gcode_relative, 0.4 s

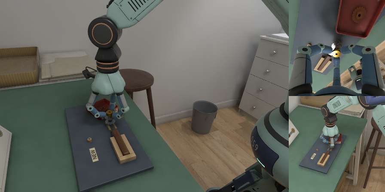R 543 -4 52, 0 0 -100, -87 -50 0, 23, tips 0 -21 133, 17 10 132, -17 9 132. Base. Camera 426 492 396, 3 -88 -48, -100 -5 4

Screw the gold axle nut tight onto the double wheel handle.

G91 G1 X0.0 Y0.0 Z-0.4 A-0.1 B0.0 C47.6 S32.5
M100 (thumb) 0.0 -0.5 -0.2
M100 (index) 1.9 1.6 -0.1
M100 (middle) -2.6 1.4 -0.2
